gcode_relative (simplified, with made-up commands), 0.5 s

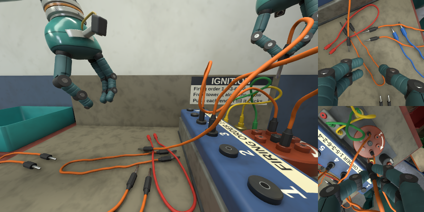R 427 -290 1137, -17 -4 -98, -67 -73 15, 2, tips 0 -11 144, 12 10 146, -12 6 147. L 442 112 1033, -3 -23 -97, -87 49 -9, 26, tips 0 22 146, 12 -21 147, -12 -21 147. Base. Head -4 13. Camera 201 -7 1071, 97 -7 -23, -7 -100 0

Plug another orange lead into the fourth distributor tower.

T1 G91 G1 X-1.4 Y8.4 Z-85.4 A4.0 B7.7 C19.0 S0.0
T2 G91 G1 X0.0 Y0.0 Z0.0 A0.0 B0.0 C0.0 S26.4
